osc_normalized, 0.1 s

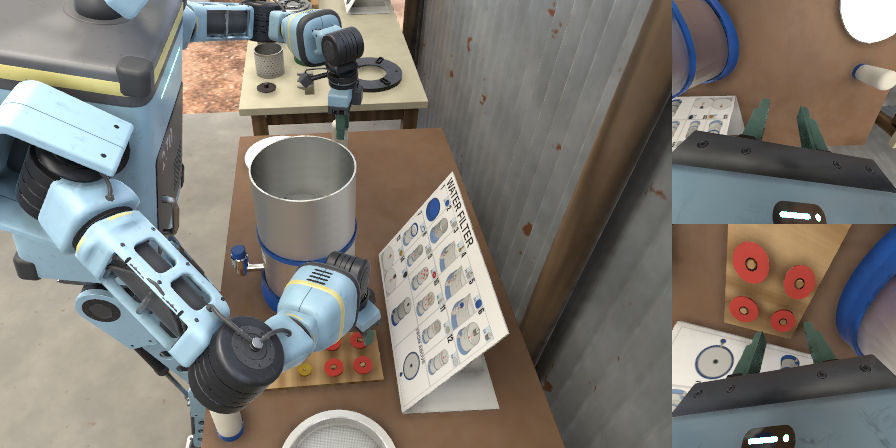R 428 -190 64, 13 10 -99, -57 82 1, 53. L 425 247 270, 0 1 -100, 25 97 1, 39. Base. Camera 355 -800 962, 3 72 -69, 100 -6 -1

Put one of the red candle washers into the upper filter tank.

[0.001, 0.001, -0.054, 0.006, 0.001, 0.000, 0.03, 0.000, 0.000, 0.000, 0.000, 0.000, 0.000, 0.28, 0.000, 0.000, 0.000]
